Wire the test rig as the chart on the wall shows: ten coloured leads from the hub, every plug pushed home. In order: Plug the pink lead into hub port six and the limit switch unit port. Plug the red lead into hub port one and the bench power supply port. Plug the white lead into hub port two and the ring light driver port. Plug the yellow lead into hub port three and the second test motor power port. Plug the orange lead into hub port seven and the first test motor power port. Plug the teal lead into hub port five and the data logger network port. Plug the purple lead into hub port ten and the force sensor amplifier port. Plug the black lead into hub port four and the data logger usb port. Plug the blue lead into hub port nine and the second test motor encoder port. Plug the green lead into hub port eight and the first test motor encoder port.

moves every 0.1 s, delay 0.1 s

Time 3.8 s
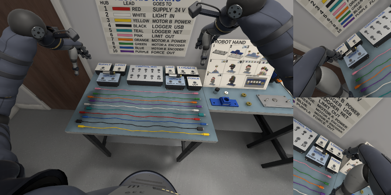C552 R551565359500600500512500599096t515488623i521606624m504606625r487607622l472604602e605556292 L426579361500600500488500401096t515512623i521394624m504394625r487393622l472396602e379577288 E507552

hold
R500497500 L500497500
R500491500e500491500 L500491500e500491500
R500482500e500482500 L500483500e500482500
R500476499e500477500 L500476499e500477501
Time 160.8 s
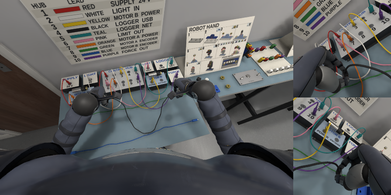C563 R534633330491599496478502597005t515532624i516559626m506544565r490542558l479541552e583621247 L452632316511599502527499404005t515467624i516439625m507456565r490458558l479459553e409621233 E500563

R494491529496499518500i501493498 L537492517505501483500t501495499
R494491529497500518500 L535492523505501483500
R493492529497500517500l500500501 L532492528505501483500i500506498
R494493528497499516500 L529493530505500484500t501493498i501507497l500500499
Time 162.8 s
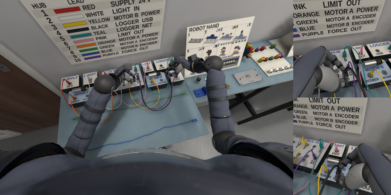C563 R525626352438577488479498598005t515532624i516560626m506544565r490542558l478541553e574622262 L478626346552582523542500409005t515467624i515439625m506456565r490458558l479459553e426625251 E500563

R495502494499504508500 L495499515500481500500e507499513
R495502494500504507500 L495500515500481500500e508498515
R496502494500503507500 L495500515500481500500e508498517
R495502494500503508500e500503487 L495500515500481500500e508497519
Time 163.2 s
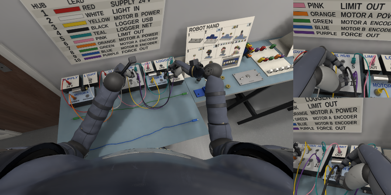C563 R523627349429570491484497599005t515532624i516560626m506544565r490542558l478541553e571624256 L476626353544582537566499424005t515467624i515439625m506456565r490458558l479459553e429625257 E500563

R495502494499504508500e504502486 L495500515500482501500e508496521
R496502493499504507500e503502486 L496500515500482501500e509495522
R496502493500503507500e501502486 L496499514500481500500e509494523
R495503493500503508500e501502485 L496500515500481500500e510493523
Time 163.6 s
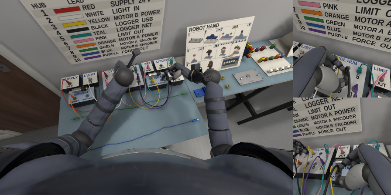C563 R521627346421562494490496599005t515532624i516560626m506544565r490542558l478541553e571625250 L473626359531582548584500445005t515467624i515439625m506456565r490458558l479459553e432622267 E500563

R495503494500504508500e502501486 L495500515500482500500e516493520
R495502494499504508500e501501486 L496501515500482500500e522494517
R496502493499504508500 L496502515500481500500e524493516
R495502493500504508500 L496503515500481500500e523492517
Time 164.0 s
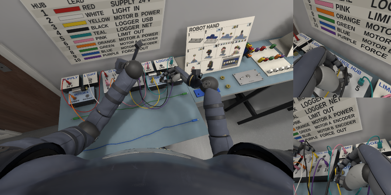C563 R518628343414551499497497600005t515532624i516560626m506544565r490542558l478541553e571625244 L470627367515582555597500474005t515467624i515439625m506456565r490458558l479459553e441619275 E500563

R495503494500503507500e495502486 L496505514500482500500e518490519
R494502494500503507500e500500487 L496507514500482500500e513487522
R495503494499504508500e501499487 L497510513500481500500e511485523
R495503493499504508500e500500486 L498512511500481500500t501494498i501506498m500500501e512485522
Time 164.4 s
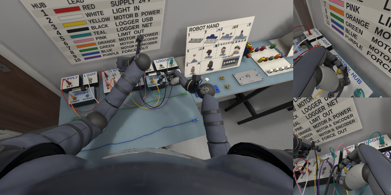C563 R516629341409542503502497600005t515532624i516560626m506544565r490542558l478541553e570626238 L469629373501582558600500498005t515467624i515439625m506456565r490458558l479459553e447614283 E500563

R495502493500504508500e500500487 L499513508499482500500t501494499e513485520
R495502493500504508500e501499487 L499515506499483500500e513485518
R495503493499504508500e503498487 L499518504500487500500e508488513
R494503492499504509500e504498487 L500520502500493500500i501505499e502493508
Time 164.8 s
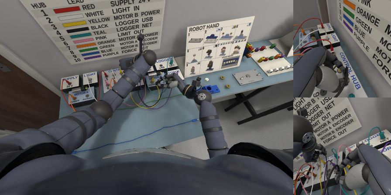C563 R514629339405531508508498600005t515532624i516560626m506544565r490542558l478541553e571625232 L468636376487582556597500522005t515467624i516439625m506456565r490458558l479459553e452608291 E500563

R493502492500504509500e503498488 L500519500e497496506
R494503493500504508500e501498489 L499516500500499500500e494497504
L499510500i501506498e496498503
hold
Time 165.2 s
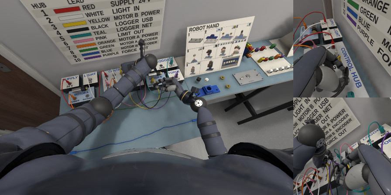C563 R512630336403521513514500599005t515532624i516560626m506544565r490542558l478541553e572625228 L467643376485582556597500525004t515467624i516439625m506456565r490458558l479459553e451607293 E500563

hold
R500499500
L500500499
L501502499500499499500
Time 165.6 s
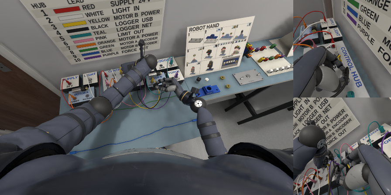C563 R512630336403521513513500599005t515532624i516560626m506544565r490542558l478541553e571625228 L467643376485582556597500525004t515467624i516439625m506456565r490458558l479459553e451607293 E500563

L501505499501497499500e501498502
L501505499e499497504
L500503500e497497503
L499503500e497498503
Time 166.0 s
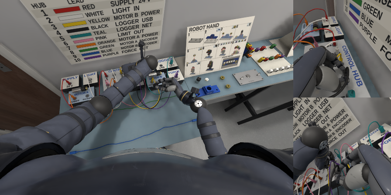C563 R512630336403521513513500599005t515532624i516560626m506544565r490542558l478541553e571625228 L468645375484581556596499528004t515467624i516439625m506456565r490458558l479459553e450606294 E500563

L499504500e497498503
L500504500e497498503
L500504500e498498503
Lt500493498i500507499e498499502
